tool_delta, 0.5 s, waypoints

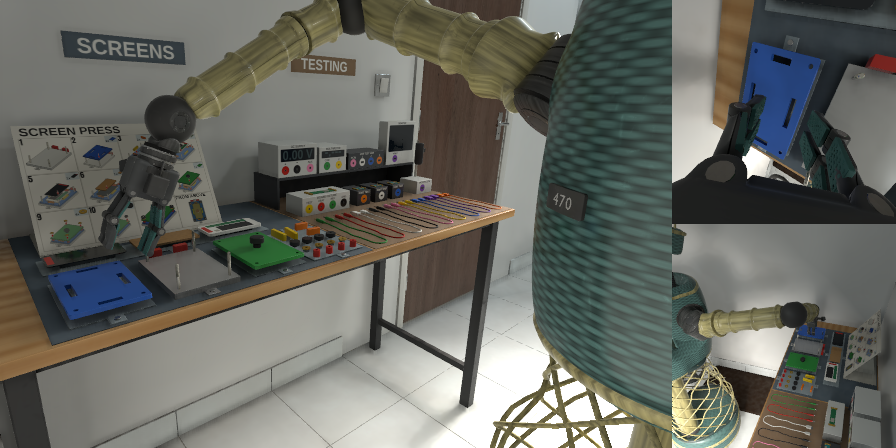R -368 264 736, -31 91 -26, 69 41 60, 57. Base. Camera 349, 1 29 96, 100 -3 0

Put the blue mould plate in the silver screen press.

R492522542500500499466 B500500500
